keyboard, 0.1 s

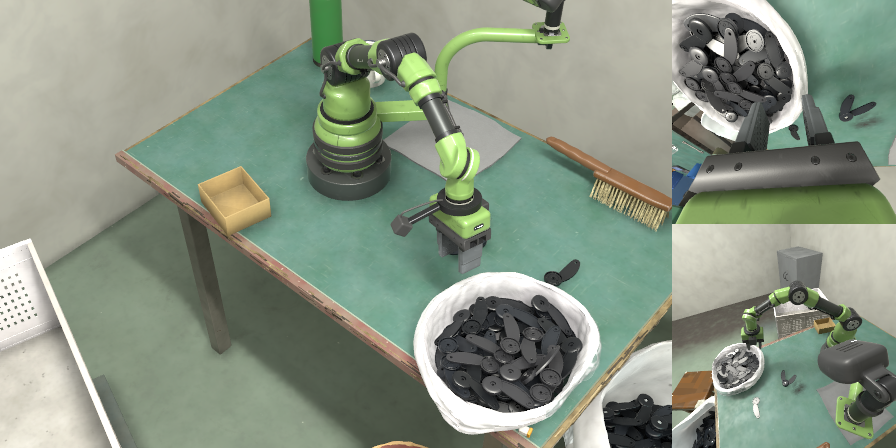R 165 1001 909, 5 99 -15, -51 15 84, 43. Camera 1165, -3 71 70, 100 4 0

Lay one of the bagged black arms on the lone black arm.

> d1 f4 s5 k1 q4 j1
